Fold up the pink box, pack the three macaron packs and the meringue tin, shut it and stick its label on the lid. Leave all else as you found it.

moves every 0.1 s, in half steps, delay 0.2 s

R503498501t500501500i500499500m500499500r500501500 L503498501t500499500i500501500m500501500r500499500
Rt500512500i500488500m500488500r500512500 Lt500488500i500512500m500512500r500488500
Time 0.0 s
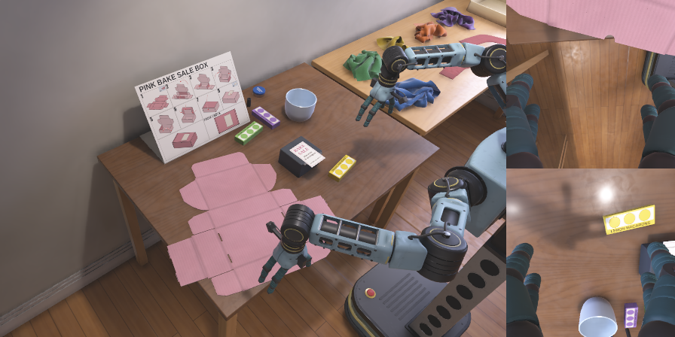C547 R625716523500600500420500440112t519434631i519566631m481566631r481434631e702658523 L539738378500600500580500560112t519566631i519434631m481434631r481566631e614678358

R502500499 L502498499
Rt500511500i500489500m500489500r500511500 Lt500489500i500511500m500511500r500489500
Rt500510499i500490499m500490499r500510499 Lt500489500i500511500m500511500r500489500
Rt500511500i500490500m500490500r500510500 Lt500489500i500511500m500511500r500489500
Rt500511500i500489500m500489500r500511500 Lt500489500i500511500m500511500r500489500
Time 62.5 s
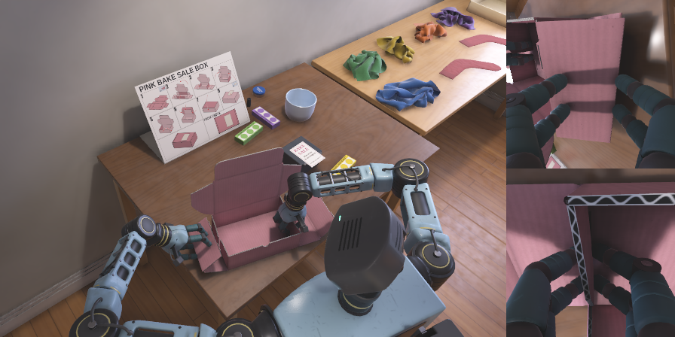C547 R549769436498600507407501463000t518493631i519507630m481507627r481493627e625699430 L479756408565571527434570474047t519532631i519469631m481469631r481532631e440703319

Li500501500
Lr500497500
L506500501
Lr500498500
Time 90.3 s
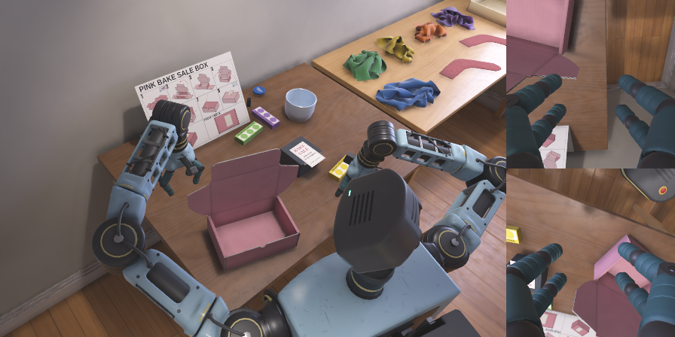C547 R590710431491599510460505408055t518464631i519536631m481536631r481465631e667675407 L464696421501600500422501437056t518536631i519463631m481464631r481536631e453661348

R618454496493432485500
R591464497494448487500 L499498498
R562476496495464492500
R538484497496478493500
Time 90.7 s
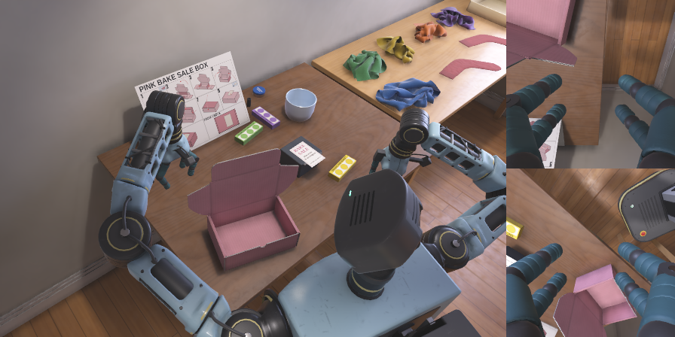C547 R609702430495600504497503400055t518464631i519536631m481536631r481465631e675678397 L463695422501600500424500435056t518536631i519463631m481464631r481536631e454661349

R527488497497484495500
R524488497500486496500
R524490497501486497500
R524490497501486497500
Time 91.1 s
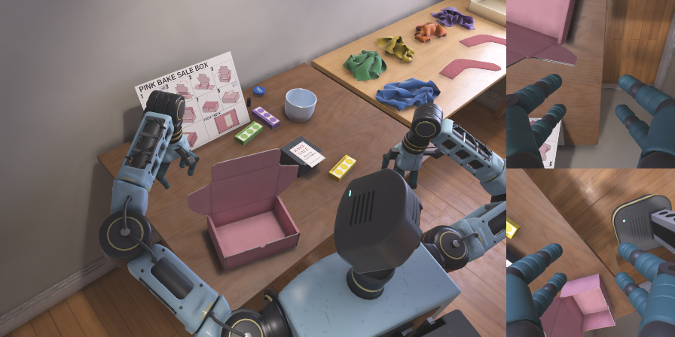C547 R615700430498600501509501400055t518464631i519536631m481536631r481465631e676678395 L463695422500600500424500435056t518536631i519463631m481464631r481536631e454661349

R524490497499486498500
R524490497498486497500
R522490498498488497500e504498491
R518492498498490497500e501496494
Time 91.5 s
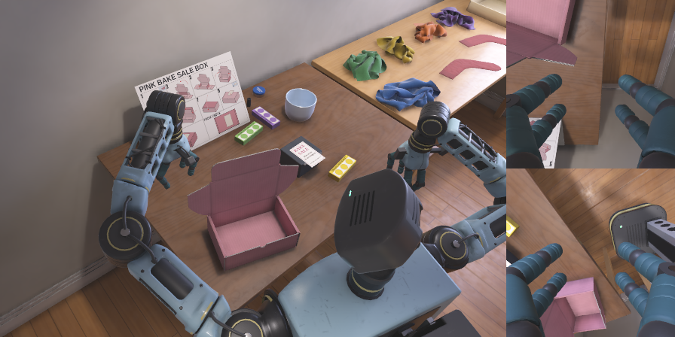C547 R619699430499600501517501401055t518464631i519536631m481536631r481465631e677679393 L463695422500600500424500435056t518536631i519463631m481464631r481536631e454661349

Re500496496
Re499496498
R501498497502500499500e497498499
Re497498499
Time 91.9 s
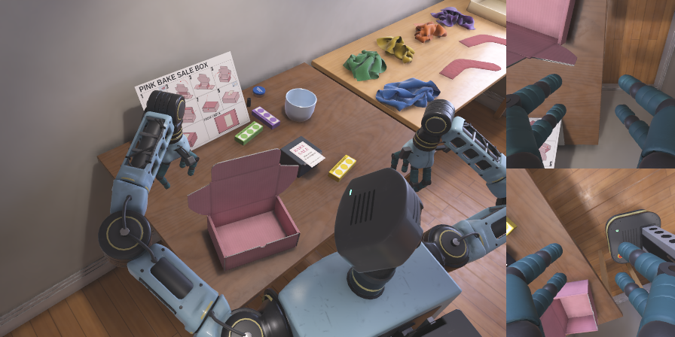C547 R621698430500600500521500402055t518464631i519536631m481536631r481465631e678678392 L463695422500600500424500435056t518536631i519463631m481464631r481536631e453660349

Re497498499
hold
hold
hold
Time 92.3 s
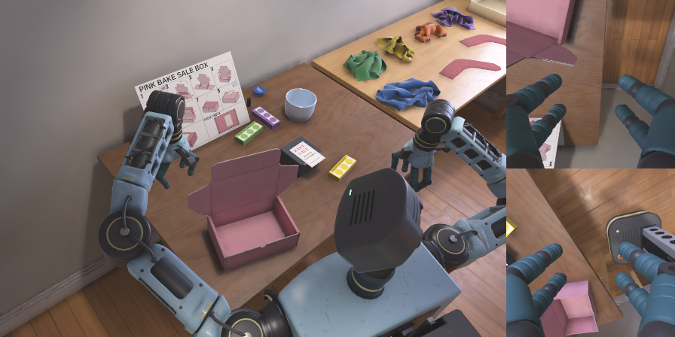C547 R621698430500600500521500402055t518464631i519536631m481536631r481465631e678678392 L463695422500600500424500435056t518536631i519463631m481464631r481536631e453660349

hold
hold
hold
R498498497 L498498497
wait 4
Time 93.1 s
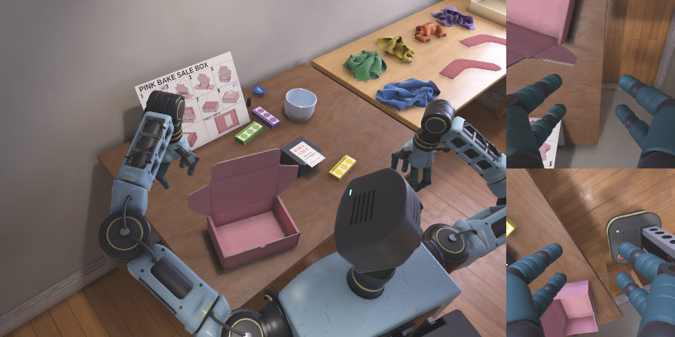C547 R621698430500600500521500402055t518464631i519536631m481536631r481465631e678678392 L463695422500600500424500435056t518536631i519463631m481464631r481536631e453660349

B502498500
L499500498 B505493500
L500500500 B509488500
B513482501
B517477501
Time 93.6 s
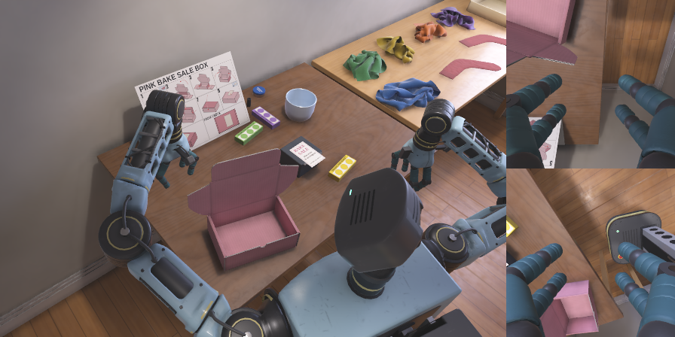C547 R622697431500600501521500402055t518464631i519536631m481536631r481465631e679678395 L464695423501600500424500435056t518536631i519463631m481464631r481536631e455661352

B521471501
B525467500
B528463501
B531459501
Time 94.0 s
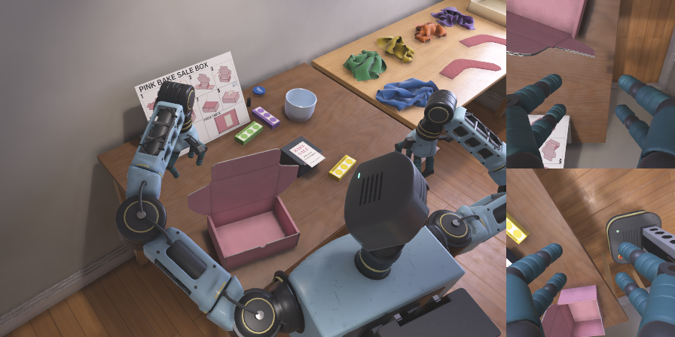C547 R628698444500600500521500402055t518464631i519536631m481536631r481465631e686678408 L470695435501600500424500434056t518536631i519463631m481464631r481536631e462661365

B534454501
B536451501
B538449501
B540447501
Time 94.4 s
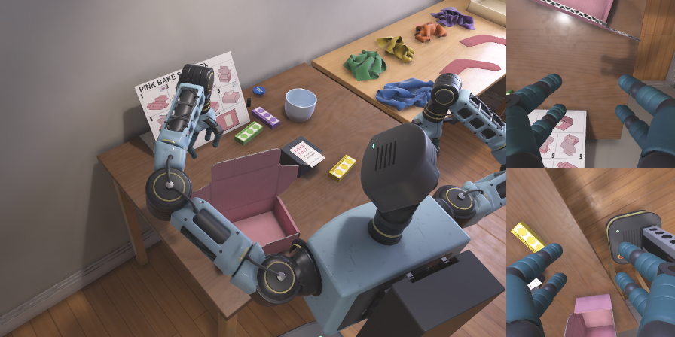C547 R639698464500600500522500402055t518464631i519536631m481536631r481465631e698678430 L481695456501600500425500434056t518536631i519463631m481464631r481536631e474661386

B541444502
B542443502
B543443502
B543443501
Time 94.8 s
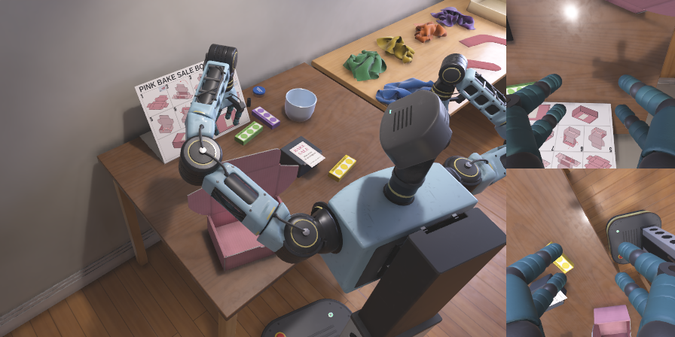C547 R653698491500600500522500402055t518464631i519536631m481536631r481465631e712678457 L495695481500600500425500434056t518536631i519463631m481464631r481536631e489661412

B543442501
B542443501
B541445502
B539448502
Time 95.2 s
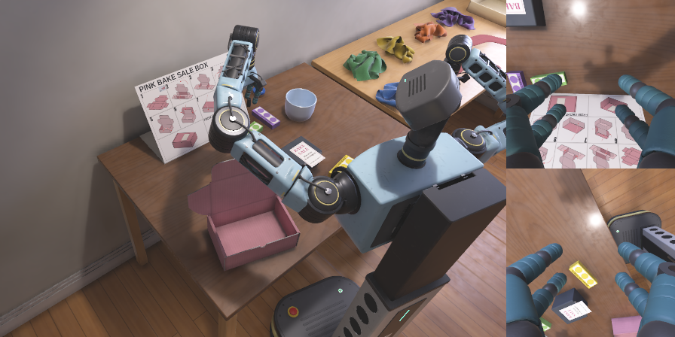C547 R668698519500600500522500403055t518464631i519536631m481536631r481465631e727678485 L510695509500600500425500434056t518536631i519463631m481464631r481536631e503660439

B537450501
B535452501
B533456501
B530460501
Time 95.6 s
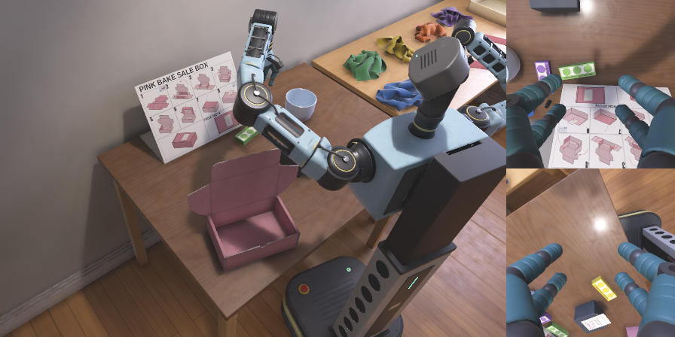C547 R681698544500600500523500403055t518464631i519536631m481536631r481465631e740678510 L523695534500600500425500433056t518536631i519463631m481464631r481536631e516660463

B527464501
B524468501
B520473501
B516479500
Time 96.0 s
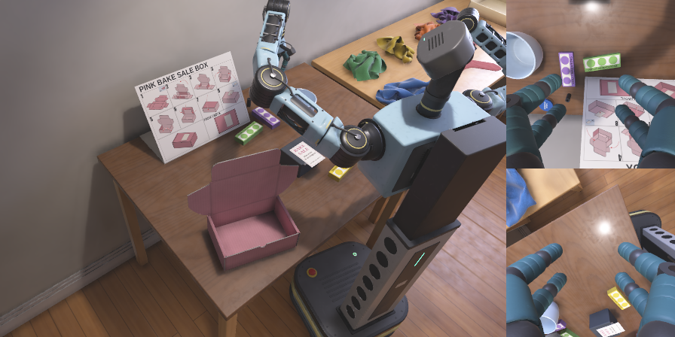C547 R691698563500600500523500403055t518464631i519536631m481536631r481465631e749678528 L533695552500600499426500433056t518536631i519463631m481464631r481536631e526660480

B512484500
B508490500
B503495500
hold
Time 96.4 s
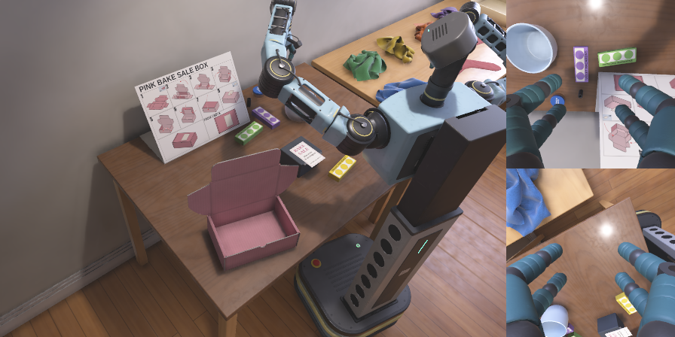C547 R696698573500600500523500403055t518464631i519536631m481536631r481465631e753678537 L538695562500600499426500433056t518536631i519463631m481464631r481536631e530660488

hold
hold
hold
L499544513
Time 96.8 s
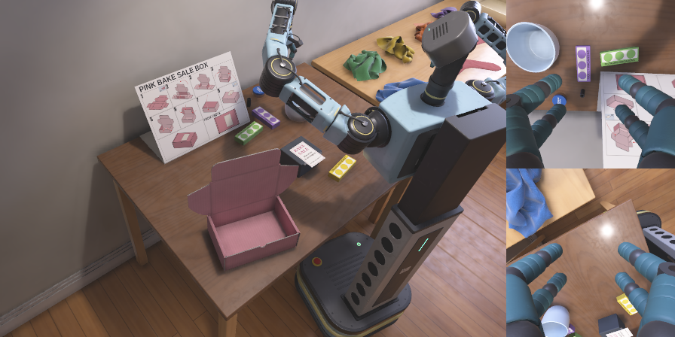C547 R696698573500600500523500403055t518464631i519536631m481536631r481465631e754678537 L538695562500600500426500433056t518536631i519463631m481464631r481536631e530660489

L495586522
L493618530
L491628534
L492632536e506550525
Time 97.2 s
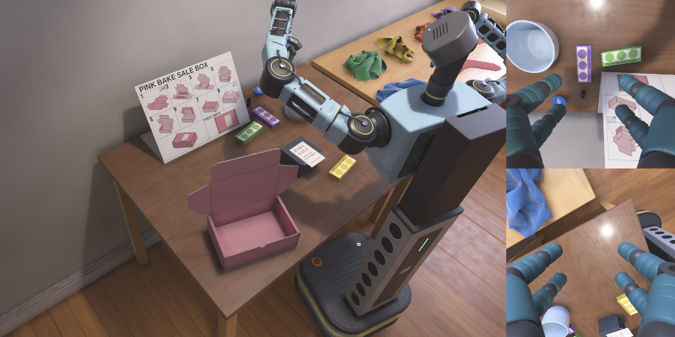C547 R696698573500600500523500403055t518464631i519536631m481536631r481465631e753678537 L538703565500600499426500433056t518536631i519463631m481464631r481536631e530665491

L492632536e511550529
L491632534503502501500e514552534
L492632536e520558535
L492634536e526558538
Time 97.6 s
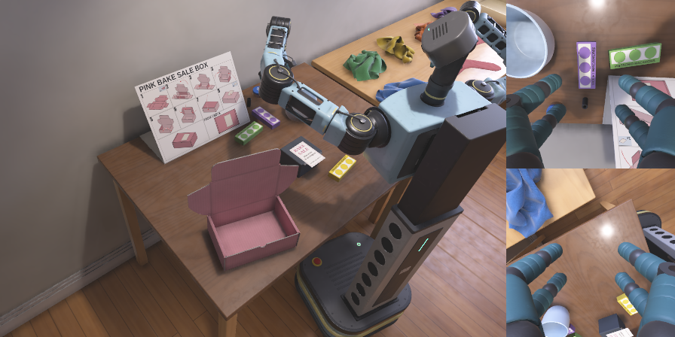C547 R696698573500600500523500403055t518464631i519536631m481536631r481465631e753678537 L536725571501600499426500433056t518536631i519463631m481464631r481536631e531674496

L493628533
L495590522
L498548511
hold
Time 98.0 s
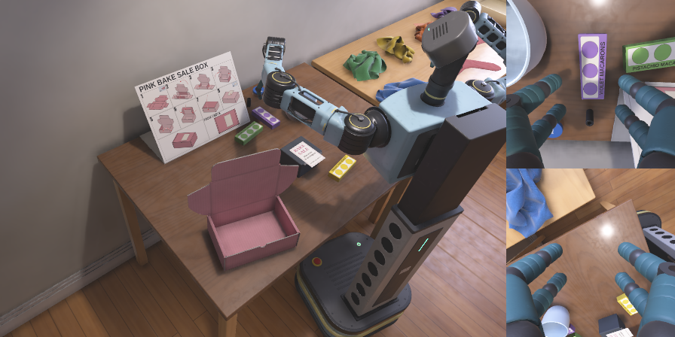C547 R696698573500600500523500403055t518464631i519536631m481536631r481465631e754678537 L535746577501600499425500434056t518536631i519463631m481464631r481536631e536683502

L499504498501500502500
hold
hold
L497524492
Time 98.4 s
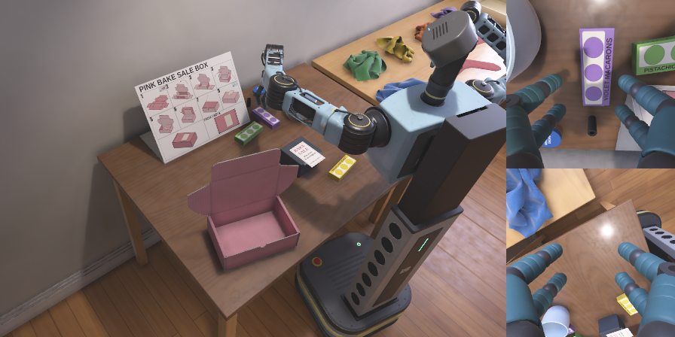C547 R696698573500600500523500403055t518464631i519536631m481536631r481465631e754678537 L535750578500600500425500434056t518536631i519463631m481464631r481536631e537684502

L496546486500498500500
L495562484
L494564487500496500500
L496562490
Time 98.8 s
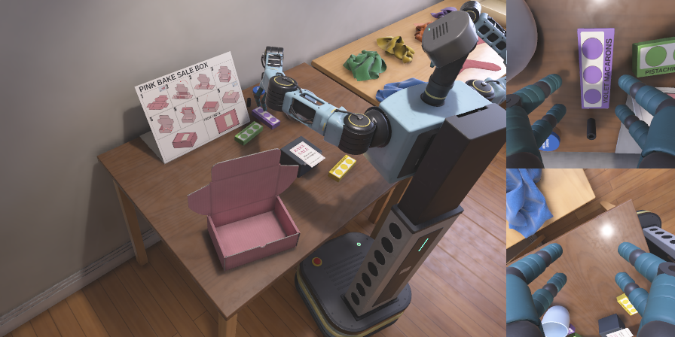C547 R696698573500600500523500403055t518464631i519536631m481536631r481465631e754678537 L535755577500600500426500433056t518536631i519463631m481464631r481536631e536687502

L498558494
L500548496
L501538497
L499522498
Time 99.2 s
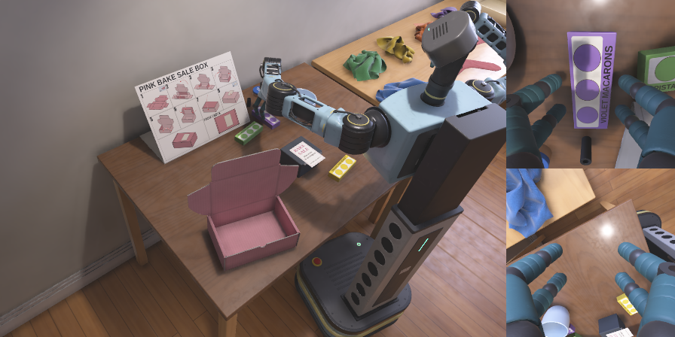C547 R696698573500600500523500403055t518464631i519536631m481536631r481465631e754678537 L534765576500600499427500432056t518536631i519463631m481464631r481536631e538692502

L501510497
hold
hold
Lt500495500i500505500m500505500r500495500
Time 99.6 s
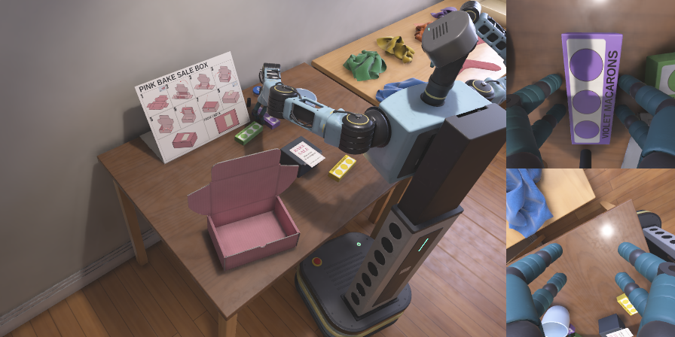C547 R696698573500600500523500403055t518464631i519536631m481536631r481465631e754678537 L534769576500600499427500432056t518536631i519463631m481464631r481536631e538693502

hold
Lt500495500m500505500
Lt500495500i500505500m500505500r500495500
Lt500495500i500505500m500505500r500495500
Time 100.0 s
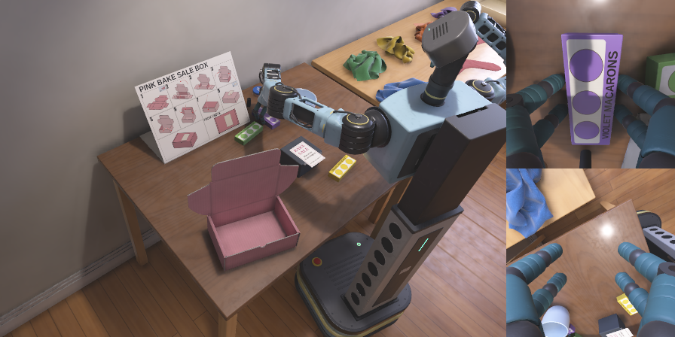C547 R696698573500600500523500403055t518464631i519536631m481536631r481465631e754678537 L534769576500600500427500432048t518531631i519467631m481468631r481532631e538693502

Lt501500500i500501500m500501500
Lt500498499i500504499m500505499
Lt500496499i500507499m500508498r500494499
hold
Lm500507499
Lm500506499
hold
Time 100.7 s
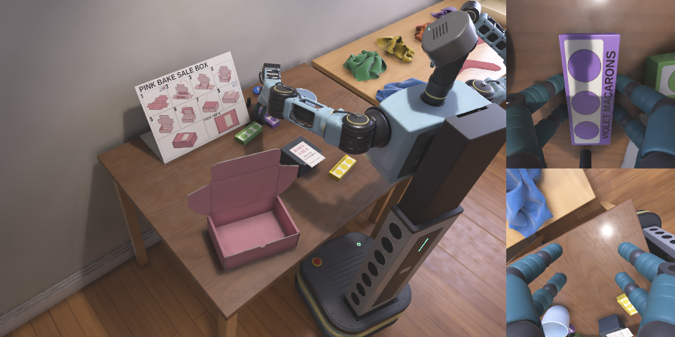C547 R696698573500600500523500403055t518464631i519536631m481536631r481465631e754678537 L534769576500600500427500432044t518530631i519469631m481470631r481530631e538693502

hold
L499486498
L499472498
L501448497e491468496
L502426496e487462494
L504402495e485450491
L508386495
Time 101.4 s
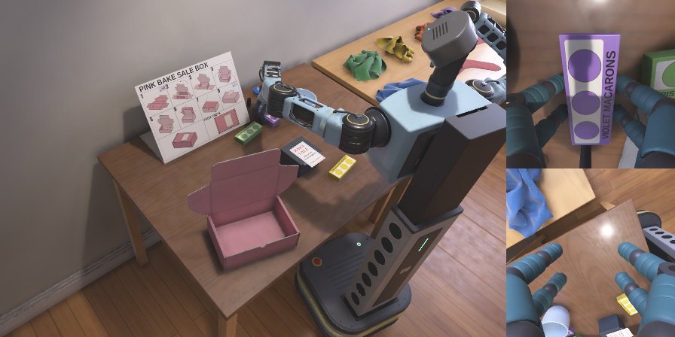C547 R696698573500600500523500403055t518464631i519536631m481536631r481465631e754678537 L534764576500600500426500432044t518530631i519469631m481470631r481530631e537689501

L515376493
L518370491
L521368492
L522366491
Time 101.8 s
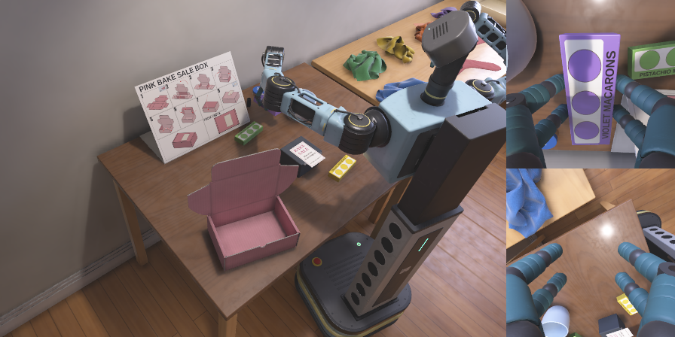C547 R696698573500600500523500403055t518464631i519536631m481536631r481465631e754677536 L536745576500600500427500432044t518530631i519469631m481470631r481530631e534680499

L522366491e507442500
L522366491e512440500
L522366491e518440505
L521374492e521446508
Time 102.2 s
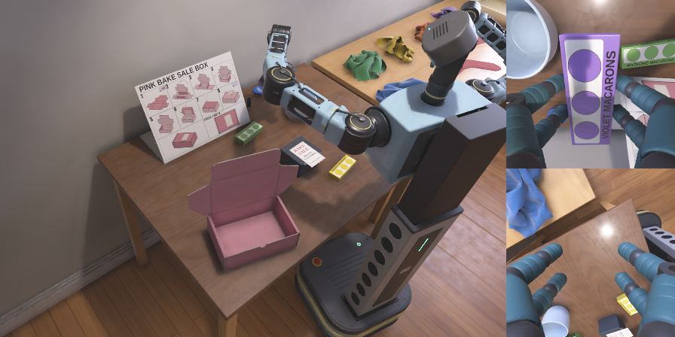C547 R696698573500600500523500403055t518464631i519536631m481536631r481465631e754678537 L539724575500600500427500432044t518530631i519469631m481470631r481530631e534671498

L515410493
L508450495
hold
hold
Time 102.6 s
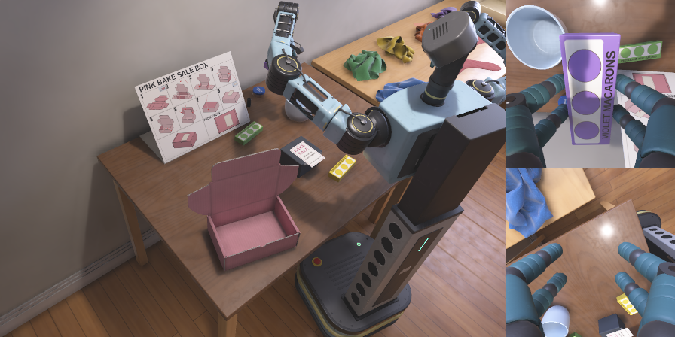C547 R696698573500600500523500403055t518464631i519536631m481536631r481465631e754678537 L542705574500600500427500432044t518530631i519469631m481470631r481530631e536664498

hold
hold
B499500503
B496498514
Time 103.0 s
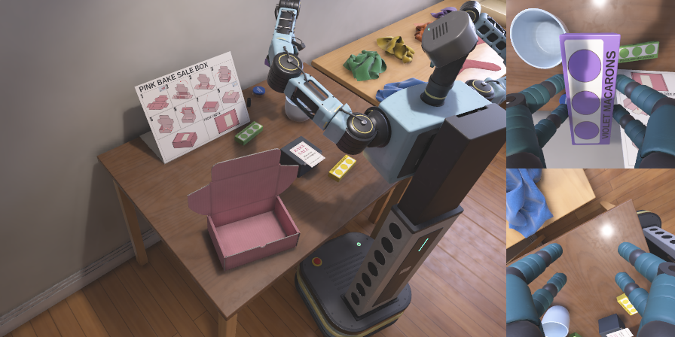C547 R696698573500600500523500403055t518464631i519536631m481536631r481465631e754678537 L542704574500600500427500432044t518530631i519469631m481470631r481530631e536663499

B492495528
B489492542
B486491554
B483489563
